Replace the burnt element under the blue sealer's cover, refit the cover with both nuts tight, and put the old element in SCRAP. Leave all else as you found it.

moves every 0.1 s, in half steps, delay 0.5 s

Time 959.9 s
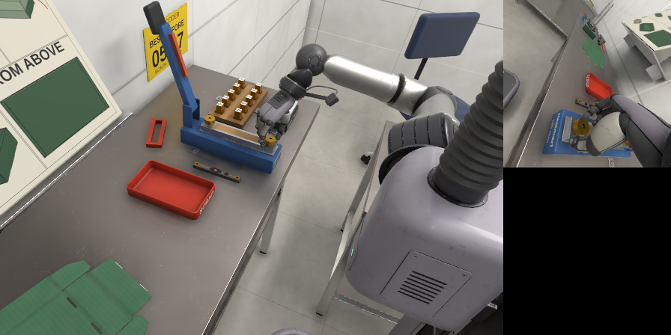C544 R525643423500600500425500434021t512516604i513563605m506536562r492534555e612612428

R499498498500482500500
hold
hold
hold
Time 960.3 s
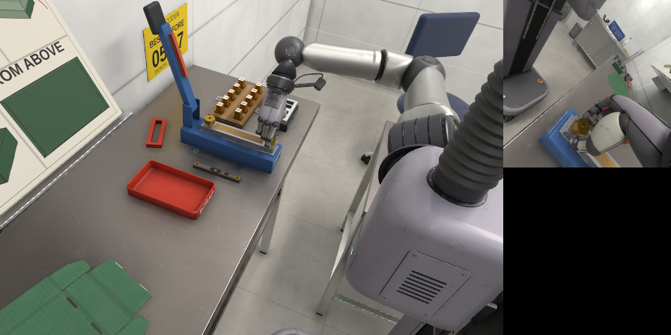C544 R525643423500600500471500404021t512516604i513563605m506536562r492534555e601597434

Rt500504500i499497500
Ri499496500
Rt500504500i500496500
Rt500504500i500495500
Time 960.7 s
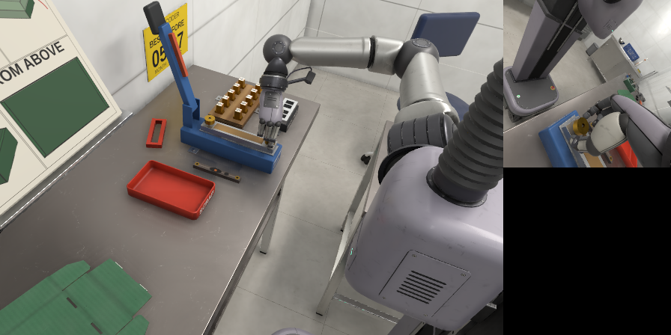C544 R525643424500600500490500400021t512516604i513563605m506536562r492534555e596591435

Rt500504500i500495500
Rt500504500i500496500
Rt500499500i500499500
Rt501511497i502488497m500500499r500500499
Rt502523492i504477491m500500497r500500498
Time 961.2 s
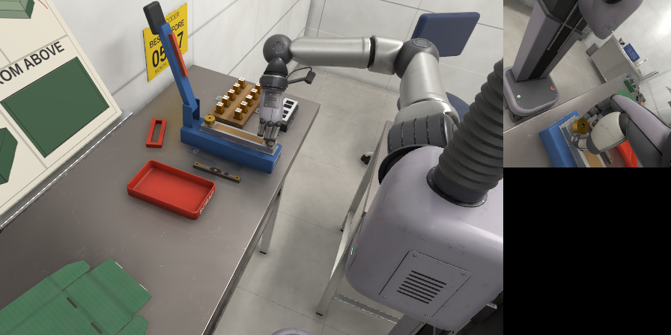C544 R525643423500600500490500400015t513520604i513559605m506536562r492534555e596591435

Rt504532486i506469485
Rt503530486m500500497r500500498
Rt503531486i506469485m500500497r500500498
R499498498500502500500r500500498
R499498498500518500500m500500497r500500498
R499498498500536500500
R499500498500550500500m500500497r500500498
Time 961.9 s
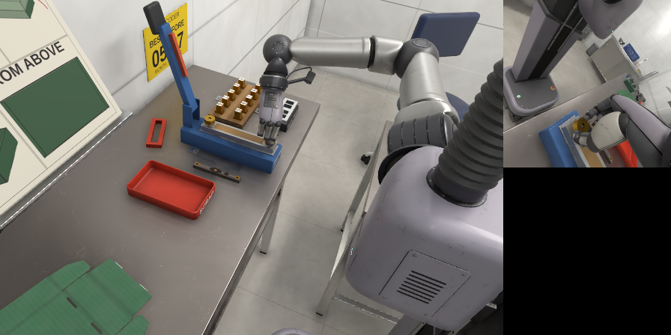C544 R525643424500600500490500401008t513524604i513555605m506536559r492534553e596591435

R499500498500556500500
R499498498500560500500m500501498r500500498
R497498499500560500500
R497498499501562502500t509531486r500501498
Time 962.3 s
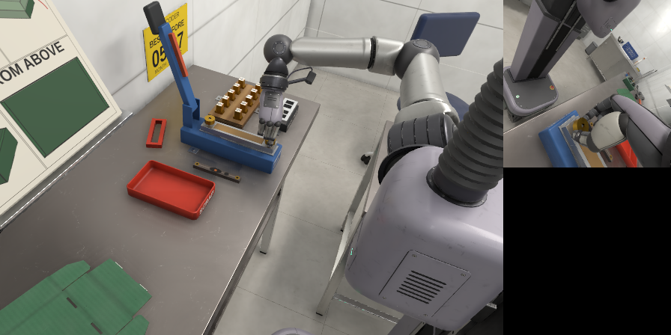C544 R525643423500600500483500401008t512524604i513554605m506536556r492534551e598593435

R496498500501562502500
R496498502501562502500t513531486
R496498502500562500500
R496498502500562500500t516531486i504471485r499501500
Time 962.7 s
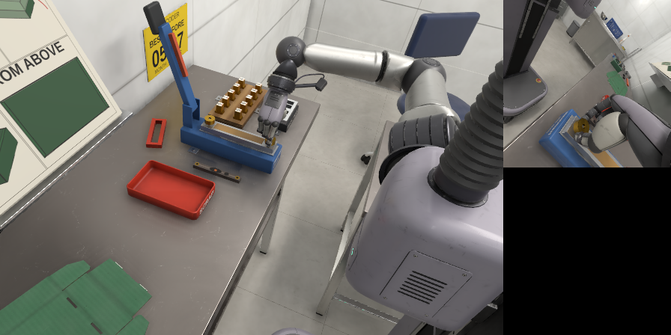C544 R525643423500600500458500409008t508525604i514554605m506537553r492534549e603600433

R497498504500560500500t519531485
R495498504502544499500
R496498506503528501500t522531485
Rt524531485
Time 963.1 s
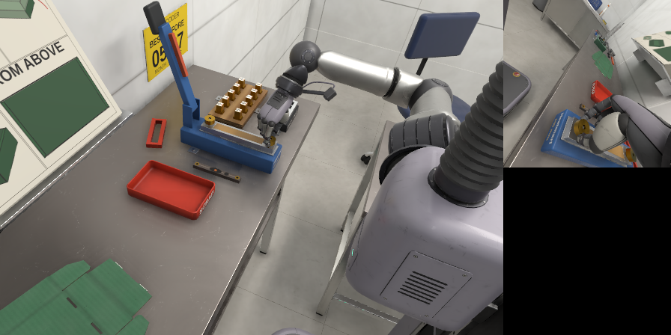C544 R525643423500600500431500427007t503525603i515553605m506537553r492535547e610609429

hold
R498498505t526532484
hold
Rt519525491i501477489
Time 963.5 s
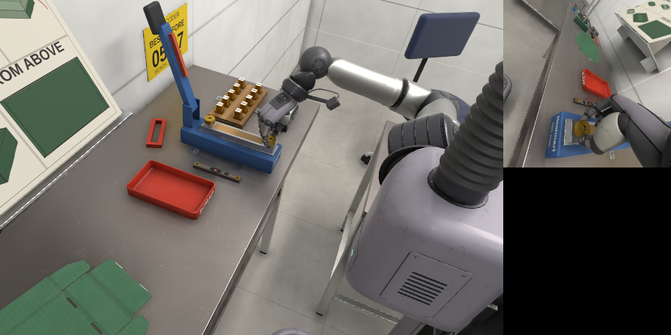C544 R525643423500600499414500449005t500526602i516552605m506537553r491536547e615615425

Rt508509499i500492498
Rt500499500i500501500
R498498505502502499500t500498500i500502500
Rt500496500i499503500
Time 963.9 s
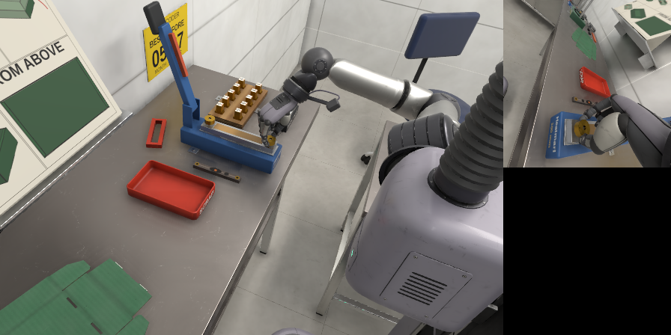C544 R525643423499600500413499452005t500526602i516552605m506537553r491536547e615615424

Rt501495500i500502500
Rt506489501i499509500m500499504r500499504
Rt509491502i498511500m500499506
Rt509494502i496507500m500499506r501499505
Rt507498501i497500499m499500505r501499504
Ri498498500r500499504
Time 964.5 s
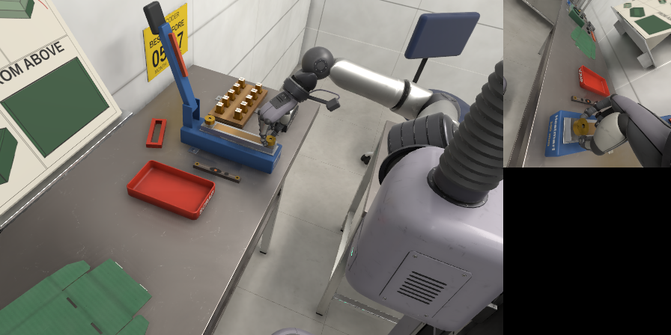C544 R525643424500600500412500453011t500524602i517557606m506537553r491536547e615615425

Rm500501502
R499498498t502500500
R499488498m500500501
R499474498
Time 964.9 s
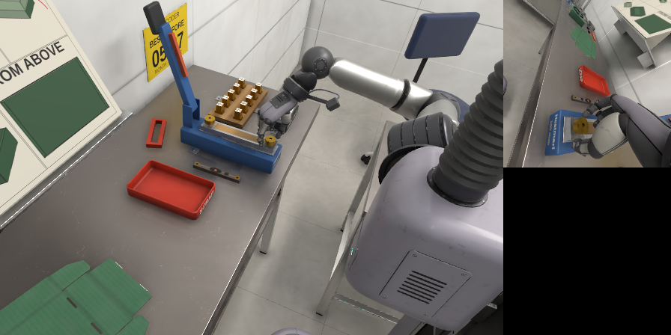C544 R525642424500600500412500453024t508515604i515566606m506536558r491535551e615615425

R499460498
R499454498
R499462498
hold
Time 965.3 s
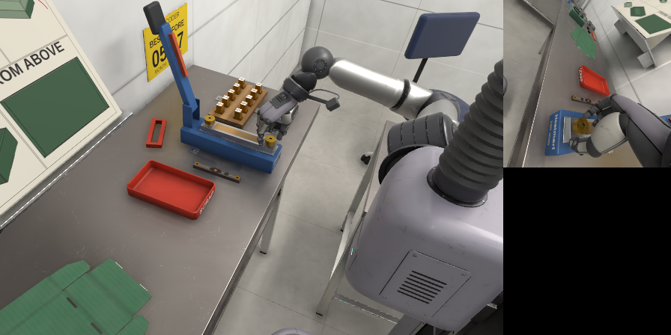C544 R525643424500600500412500452024t512514604i513564606m505537562r491534555e615615425

hold
hold
hold
hold
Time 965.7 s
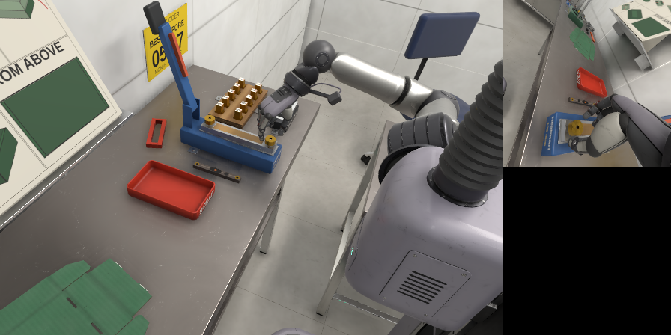C544 R525637424500600500412500452024t513514604i513564606m505536562r491534555e614614426

Rt500498501i500504501m500500504
Rt500490501i501512501m499504519
Rt500482501i504518500m499524537
Rt500479499i504518498m500544537
Rt500485497i506513497m501547522
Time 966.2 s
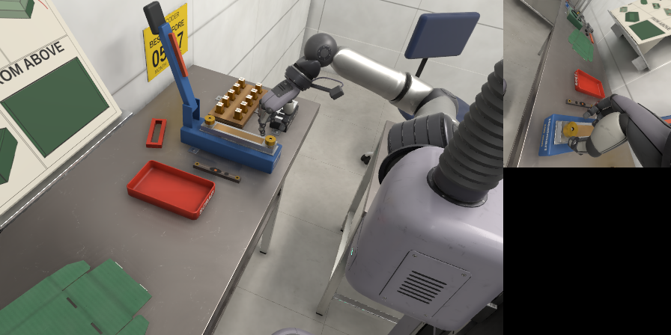C544 R525635423500600500412500452024t513514604i513564606m505536562r491534555e614613426

Rm501532506
Rt500497499m501515500
hold
R494498496500498500500t500505501i500493501m500495500
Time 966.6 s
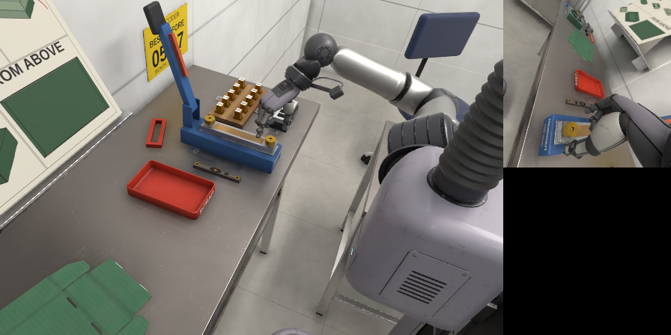C544 R525635423500600500412500452060t513497605i516583606m504556599r491534555e614613426

R477498489500486500500t500514501i500484501m500488500
R455498480500472500500t500516501i500485501m500488500
R435498472500460500500t500513500i500487500m500488500
R424498468500452500500t500512500i500488500m500488500
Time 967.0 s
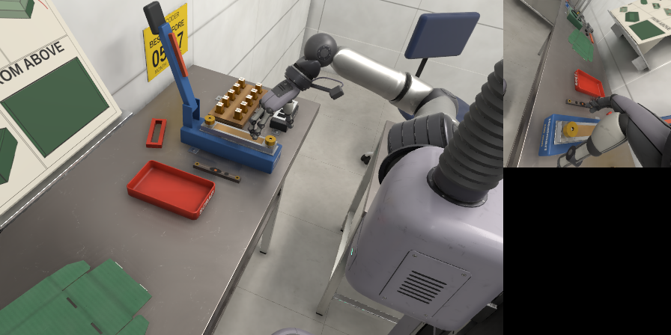C544 R525635423500600500412500452080t513490603i520589604m505589605r491534555e614613426

R423500466500448500500t500507500i500495500m500488500
R423502466500446500500t500506500i500495500m500495500
R431506469500446500500t500501500i500499500m500498500
R435510472500448500500t500508499i500495500m500497499
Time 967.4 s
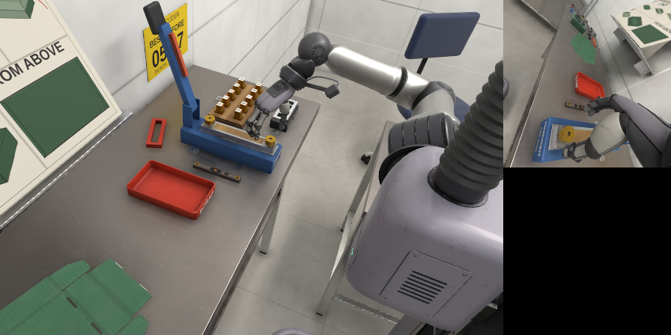C544 R522635422500600500416500445059t513504605i520574605m505577605r491534555e612610428

R443518474500450500500t500502500i500498500m500497500
R446528475501454502500t501509499i499495500m500495499
R447556474501466502500t500499500i500501500m500499500
R450580475i500501500m500501500
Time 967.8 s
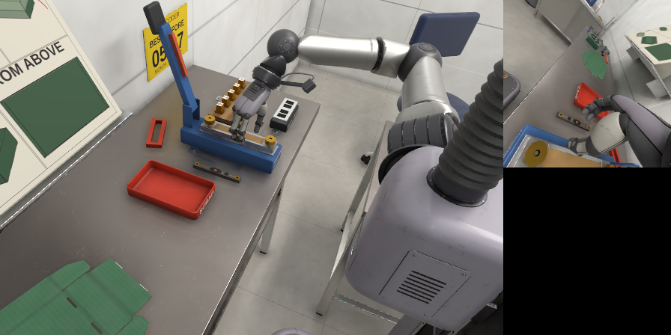C544 R510635417500600500435500424040t513513605i520565605m505566605r491534555e599593435

R462586481
R476576487
R490548494
R498526496
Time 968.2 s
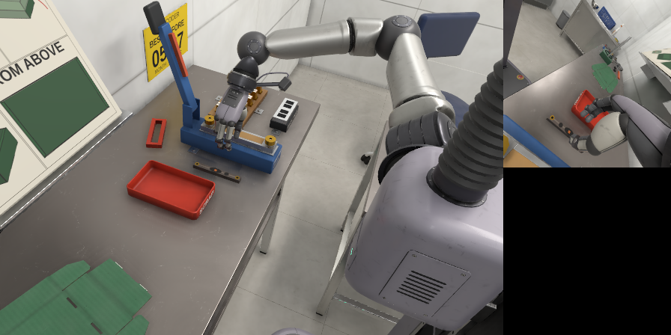C544 R501638413500600500457501410030t513519604i520561605m505562605r491534555e582580436

hold
R499502498
hold
hold
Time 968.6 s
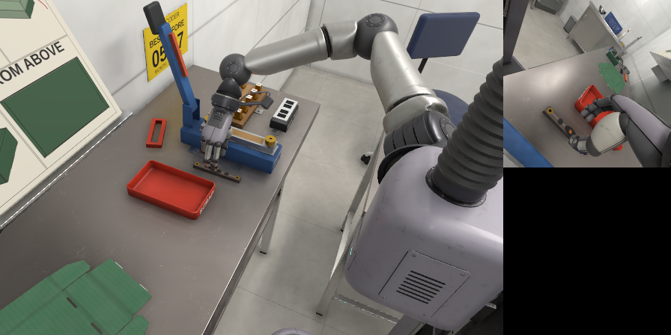C544 R495652411500600500462500407034t513516604i520563605m505563605r491534555e569581435

R499510498500498500500t500503500i500496500m500496500
R500524500500496500500t500504500i500495500m500495500
R500532500500494500500i500495500
R500532500500494500500t500504500i500495500m500495500
R502524499i500495500m500495500
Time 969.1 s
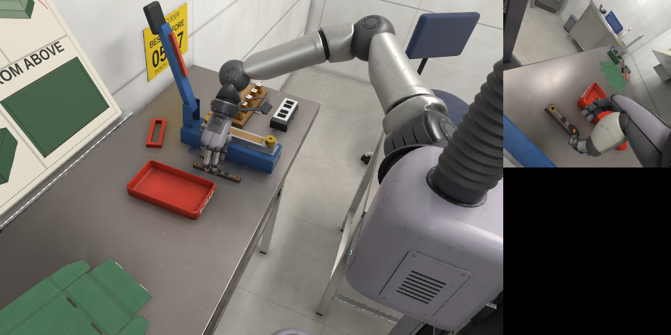C544 R495653410500600500462500407035t513516604i520563605m505563605r491534555e569581435

Rt500503500i500495500m500495500
Rt500503500i500495500m500495500
Rt500503500i500495500m500495500
Rt500504500i500495500m500495500
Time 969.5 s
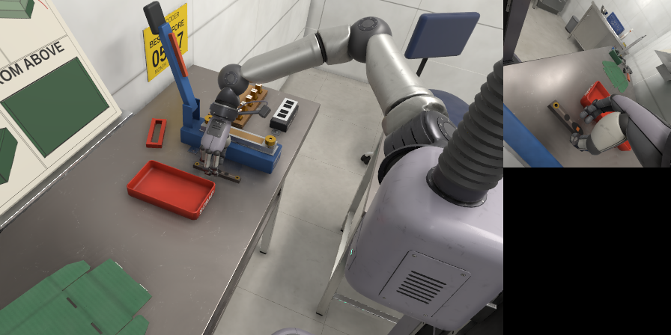C544 R495656411500600500464500407026t513519604i520558605m505559605r491534555e568582435

Rt500504500i500494500m500495500
Rt500504500i500494500m500495500
R499494498t500503499i500498499m500499499
R499480498t501510497i499496498m500497498r500500499
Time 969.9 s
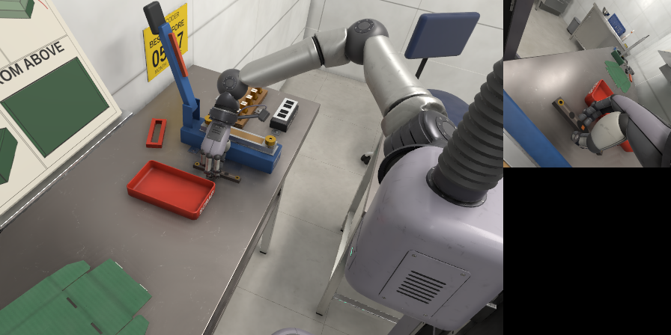C544 R495659411500600500465500406017t513523604i520552605m505552605r491534555e567583435

R499458498t501517495i498494497m499495497r500500497
R496428495t502517494i498492496m499493496
R490404489t502517494i498491496m499492496
R468396476m500491496r500500498
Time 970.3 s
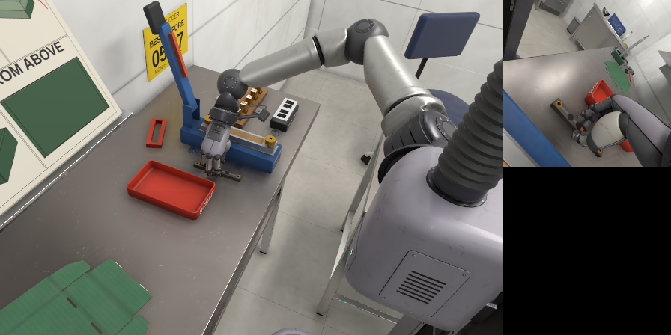C544 R495659411500600500465500406011t513524605i520547606m505548606r491534555e567583435

R444404458500502500500m500492497r500500498
R418432442r500500498
R403466429500504500500r500501498
R400510428500504500500
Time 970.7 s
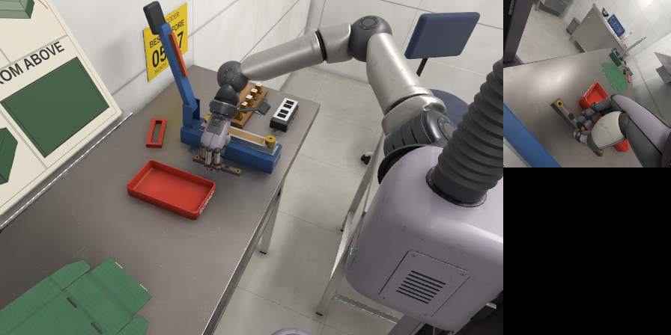C544 R494652411500600500465500406009t513526604i520548605m505548605r491534553e568581435

R409546433500504500500r500501498
R433578450
R457596467e441552484
R479592484r500501499
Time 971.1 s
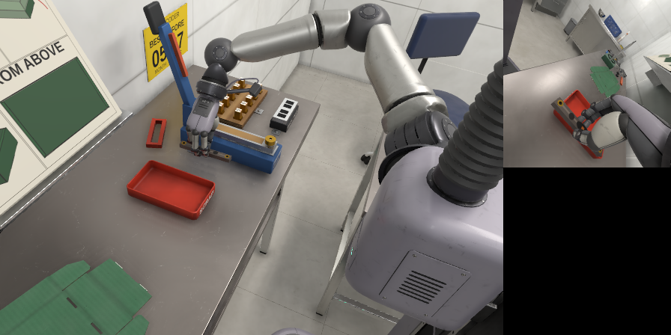C544 R486639405500600500464500407009t513526604i520548605m505548605r491534550e564575432

R492576493
R498548496
hold
hold
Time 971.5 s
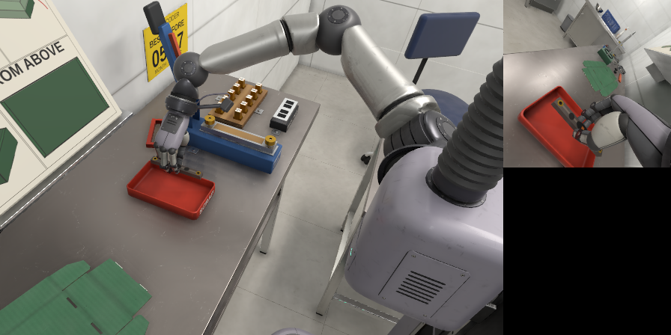C544 R472645395501600500463501407009t513526604i520548605m505548605r491535548e548575427

hold
hold
hold
hold
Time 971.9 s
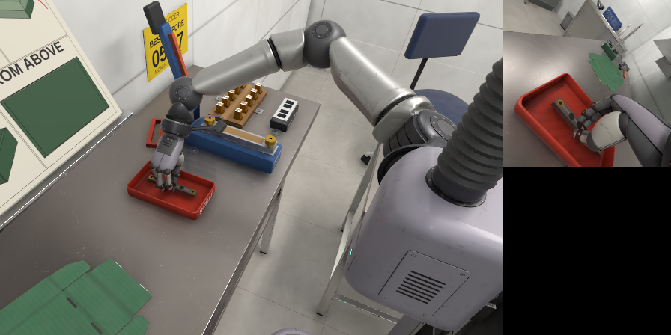C544 R471657394500600500463500407009t513526604i520548605m505548605r491536548e543583426

R503498496
hold
hold
hold
hold
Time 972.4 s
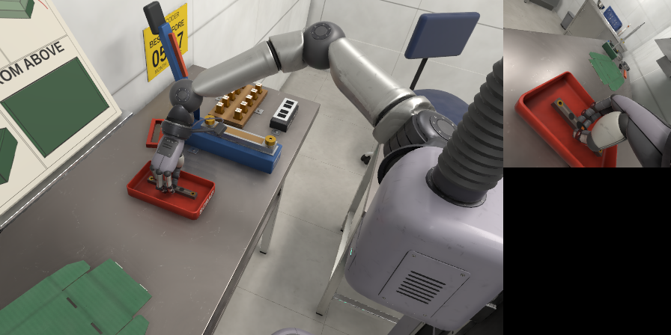C544 R471658394500600500463500407009t513526604i520548605m505548605r491536548e543583426

Rt501508498i499495499m500495498
Rt499500500i500499500m500499500
Rt500499500i500501500m500502500
Rt500498500i500503500m500503500
Rt500497500i500504500m500504500
Rt500492500i500510500m500510500r500499502
